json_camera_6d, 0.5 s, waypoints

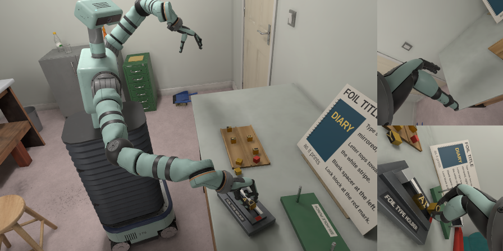R 190 234 760, 43 86 27, 85 -49 19, 9, tips 13 24 104, 13 53 106, 6 37 53. L 10 -366 1191, 10 82 56, -95 24 -18, 81, tips 13 10 103, 18 -89 104, 3 -90 105. Base. Camera 1554, -10 -82 -56
{"right": {"position": [0.190, 0.234, 0.760], "rotation": [-0.298, -0.150, 0.943, 0.852, -0.488, 0.191], "gripper": 0.009, "thumb": [0.013, 0.024, 0.104], "index": [0.013, 0.053, 0.106], "middle": [0.006, 0.037, 0.053]}, "left": {"position": [0.010, -0.366, 1.191], "rotation": [0.284, 0.515, -0.809, -0.954, 0.237, -0.184], "gripper": 0.081, "thumb": [0.013, 0.010, 0.103], "index": [0.018, -0.089, 0.104], "middle": [0.003, -0.090, 0.105]}, "base": [0.000, 0.000, 0.000]}

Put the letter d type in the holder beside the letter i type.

{"right": {"position": [0.191, 0.244, 0.768], "rotation": [-0.300, -0.152, 0.942, 0.852, -0.487, 0.193], "gripper": 0.000, "thumb": [0.014, 0.032, 0.102], "index": [0.014, 0.043, 0.102], "middle": [0.006, 0.037, 0.053]}, "left": {"position": [0.010, -0.366, 1.191], "rotation": [0.284, 0.515, -0.809, -0.954, 0.237, -0.184], "gripper": 0.081, "thumb": [0.013, 0.010, 0.103], "index": [0.018, -0.089, 0.104], "middle": [0.003, -0.090, 0.105]}, "base": [0.000, 0.000, 0.000]}
